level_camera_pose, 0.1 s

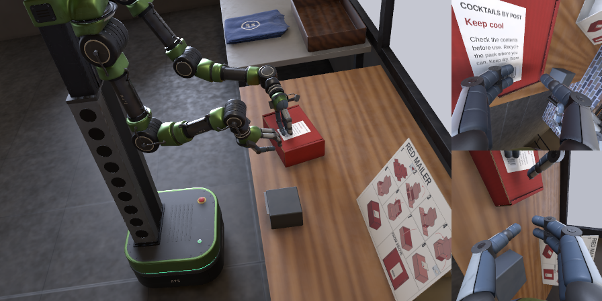R 19 1073 1186, 74 64 21, 65 -76 0, 18, tips 0 -18 145, 12 17 147, -12 17 147. L 78 1123 1313, 17 80 -58, 22 -60 -77, 44, tips 0 32 145, 12 -29 146, -12 -30 147. Base. Camera 1235, -10 67 74, 99 15 0
R505768547574564521565424500018t500500500i500500500m500500500 L520781578517580442522440423044t500500500i500500500m500500500 B500500500

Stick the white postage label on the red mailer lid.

R505768547574564521565424500019 L519776579517580443522441423051t500499500i500491501m500495501
